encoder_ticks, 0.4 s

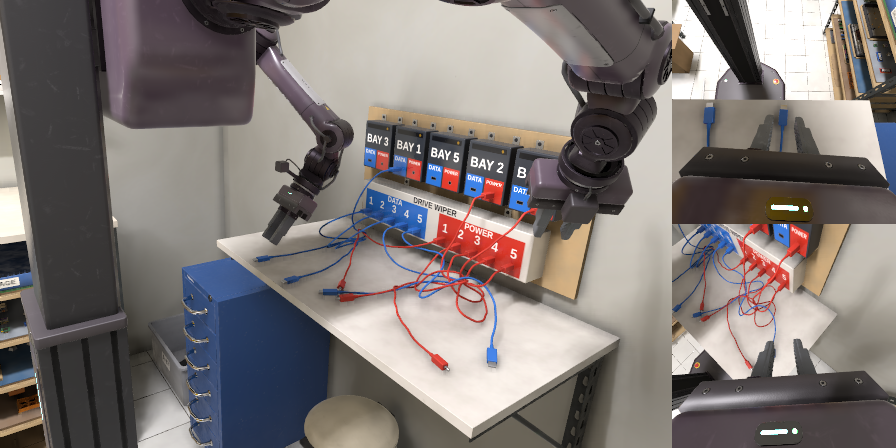R joints 81 99 -96 109 -44 18 59, 454 -393 241, 44 43 -79, 71 -71 0, 27. L joints 83 23 -132 78 -70 31 -44, 340 210 56, -61 5 -79, 8 100 0, 30. Torso joints 861. Base. Camera -198 -737 453, 58 75 -31, 80 -59 5
2971,3169,956,3288,1553,2248,2718,27,2989,2312,546,2932,1254,2404,1545,30,861,0,0,2048

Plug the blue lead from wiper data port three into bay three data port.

2971,3169,956,3287,1553,2249,2718,27,2985,2312,546,2931,1260,2397,1547,30,861,0,0,2048
